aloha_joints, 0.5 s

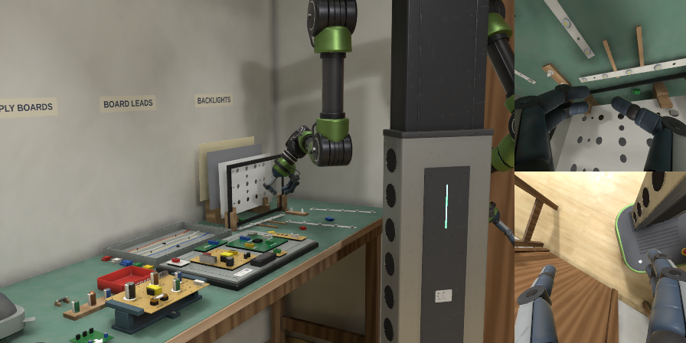R joints -16 -40 100 -35 -101 -63, 50 -292 765, -36 -9 -93, 17 97 -16, 126, tips 0 -75 146, 12 74 147, -12 74 147. L joints -2 -6 103 -42 -89 -62, 491 294 892, 42 7 -91, -32 95 -7, 27, tips 0 23 129, 12 -22 130, -12 -22 130. Torso joints 734. Base. Camera -1396 683 1267, 98 -16 -15, -16 -99 -2
[-0.030, -0.111, 1.794, -0.730, -1.559, -1.083, 0.22, 0.000, 0.023, 0.129, 0.012, -0.022, 0.130, -0.012, -0.022, 0.130, -0.284, -0.699, 1.746, -0.605, -1.758, -1.103, 1.00, 0.000, -0.075, 0.146, 0.012, 0.074, 0.147, -0.012, 0.074, 0.147, 0.734, 0.000, 0.000, 0.000]

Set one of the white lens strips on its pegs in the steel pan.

[0.042, -0.084, 1.708, -0.704, -1.274, -1.567, 0.22, 0.000, 0.023, 0.130, 0.012, -0.022, 0.131, -0.012, -0.022, 0.131, -0.281, -0.698, 1.744, -0.606, -1.756, -1.105, 1.00, 0.000, -0.075, 0.146, 0.012, 0.074, 0.147, -0.012, 0.074, 0.147, 0.734, 0.000, 0.000, 0.000]
